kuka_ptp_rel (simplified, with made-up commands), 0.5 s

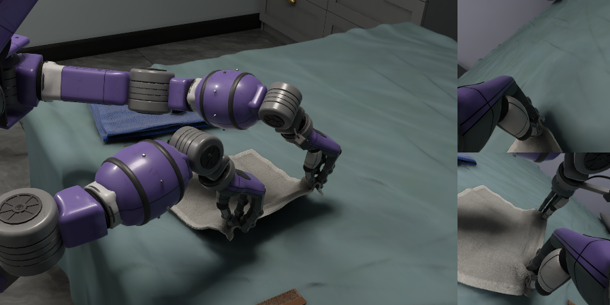R joints 137 10 -83 70 -101 60 -166, 701 102 72, -1 -1 -100, 67 74 -1, 1, tips 15 34 123, 21 51 126, 4 50 125, -12 47 122. L joints 132 19 -64 39 37 -80 57, 834 275 74, 0 0 -100, -76 -66 0, 3, tips 15 -32 126, 21 -48 125, 4 -50 125, -13 -47 122. Torso joints 23. Camera 875 -737 767, -19 82 -54, 97 26 5

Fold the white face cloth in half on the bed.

R: PTP_REL {A1 4.86, A2 -3.70, A3 0.51, A4 9.19, A5 -1.24, A6 4.78, A7 11.91}
R: GRIP(0.0)
R: SET_thumb({thumb_x 0.4, thumb_y 1.0, thumb_z -0.1})
L: PTP_REL {A1 -0.92, A2 16.63, A3 0.94, A4 26.21, A5 3.72, A6 -14.48, A7 7.52}
L: GRIP(0.0)
